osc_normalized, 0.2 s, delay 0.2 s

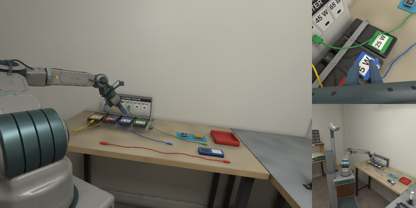R 650 190 107, 53 -34 -78, -55 -83 -1, 21. Base. Camera -110 -335 401, 89 38 -25, 41 -91 9

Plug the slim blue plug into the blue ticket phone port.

[-0.050, -0.214, -0.034, -0.002, 0.010, -0.222, 0.63, 0.000, 0.000, 0.000]
